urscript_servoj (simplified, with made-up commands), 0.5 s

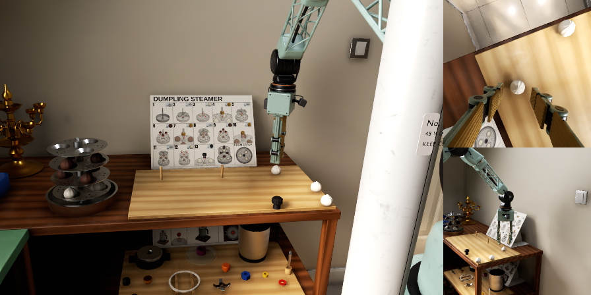R joints 2 56 79 0 45 -63, 954 -25 90, 0 0 -100, -88 48 0, 60. Torso joints 155. Camera -272 401 546, 93 -16 -32, -16 -99 3
servoj([0.0264, 0.9744, 1.3869, -0.0009, 0.7822, -1.0916])
rq_move(168)
set_torso([0.155])

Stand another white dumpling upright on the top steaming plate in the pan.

servoj([0.0253, 1.0186, 1.3899, -0.0011, 0.7351, -1.0901])
